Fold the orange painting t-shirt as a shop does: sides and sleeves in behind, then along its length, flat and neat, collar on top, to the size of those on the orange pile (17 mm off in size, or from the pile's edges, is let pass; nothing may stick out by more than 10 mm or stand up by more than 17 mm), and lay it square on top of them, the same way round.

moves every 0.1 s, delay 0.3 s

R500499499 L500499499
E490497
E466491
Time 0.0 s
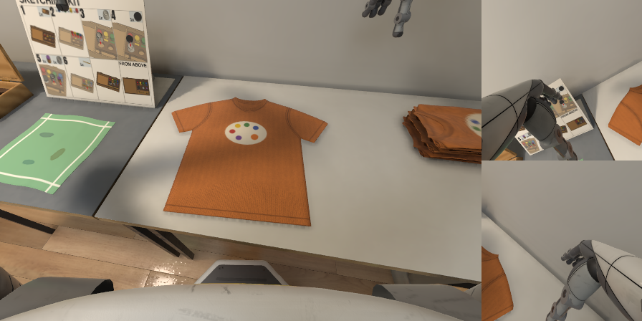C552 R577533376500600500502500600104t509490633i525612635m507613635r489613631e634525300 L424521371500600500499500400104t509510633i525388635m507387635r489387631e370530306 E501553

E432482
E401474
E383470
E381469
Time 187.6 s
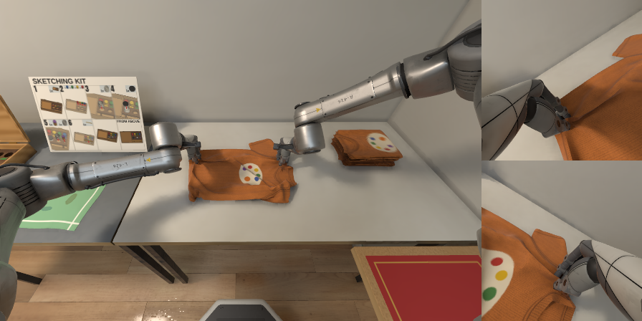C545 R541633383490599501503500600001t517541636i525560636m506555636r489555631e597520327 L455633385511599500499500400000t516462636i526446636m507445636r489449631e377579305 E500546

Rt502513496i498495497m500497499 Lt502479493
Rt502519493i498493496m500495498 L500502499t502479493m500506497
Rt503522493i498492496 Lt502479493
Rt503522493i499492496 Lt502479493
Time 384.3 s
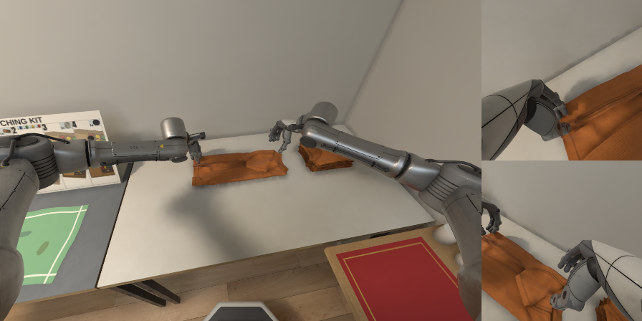C545 R537624397474596497469495595054t513516634i525586635m507586635r489587631e618581309 L452646398517598487517485403015t516465635i525434635m507434635r489434632e386568317 E500546

L499508501
L500506500
L500504499
L500502499
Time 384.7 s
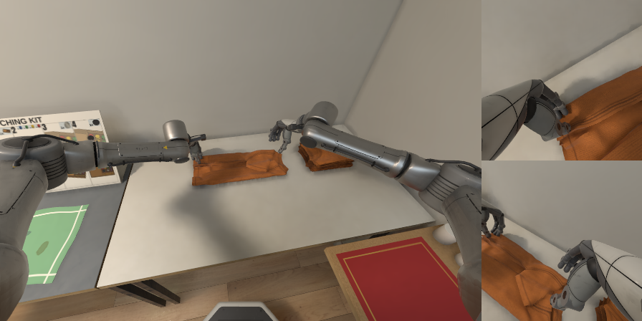C545 R537624397474596497469495595054t513516634i525586635m507586635r489587631e618581309 L451651401517598488517485403015t516465635i525434635m507434635r489434632e389570318 E500546

L500501499
Lm499500500r499500500
Lm499500501
hold
Lm500499501r500499500
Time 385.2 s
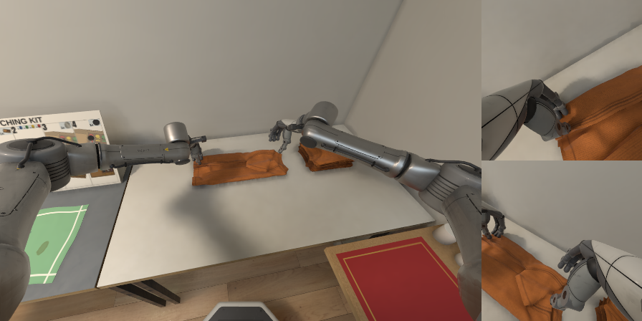C545 R537624398474596497469495595054t513516634i525586635m507586635r489587631e618581309 L452652401517598488517485403014t516465635i525435635m506435635r488434631e390571318 E500546

hold
L499502498
L500504498r500499500
L500504498
L500504498m500498501
L500505498m501497501r500498500
hold
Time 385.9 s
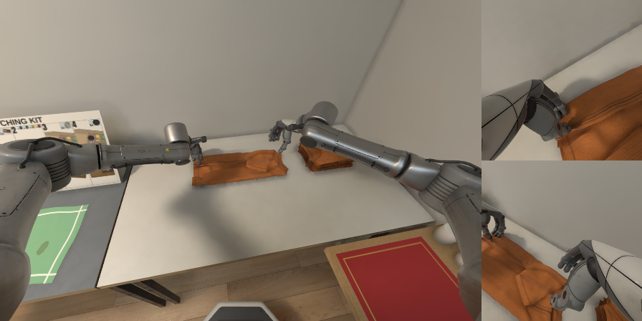C545 R537624398474596497469495595054t513516634i525586635m507586635r489587631e618581309 L452653401516598489517486402014t516465635i525435635m506436635r488434631e390572318 E500546

hold
L500505497t500500499m500496502
Lm500496503r500497502
Li501499501
Lm500495503
Lt500497499i500501499m500498501r500501501
Lt501491498i499505498m500501500r500505500
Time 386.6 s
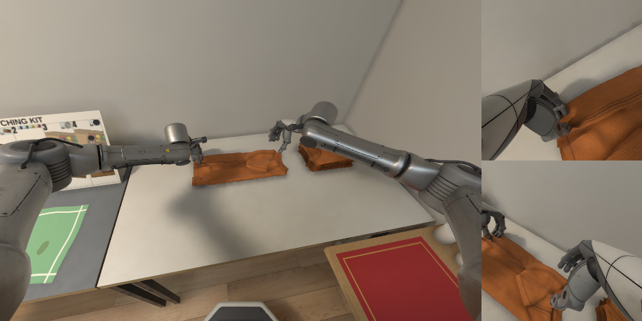C545 R537624398474596497469495595054t513516634i525586635m507586635r489587631e618581309 L452653402516598489517486402013t516465634i525435635m507436634r489434631e390572319 E500546

Lt501488497i499506498m500502500
Lt501489497i499506498m500501500
Lt500494498
Lt499500500i500501500r500500501
Lt498504502i500499501m500497502
